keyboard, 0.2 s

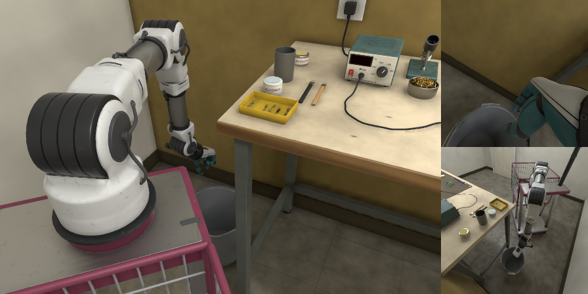R -99 866 1025, 1 100 1, 55 -2 84, 16, tips 15 25 124, 15 69 126, 6 44 74, -10 40 66. Camera 1320, -2 60 80, 100 4 0

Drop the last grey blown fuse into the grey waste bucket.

> d1 r26 w1 x1
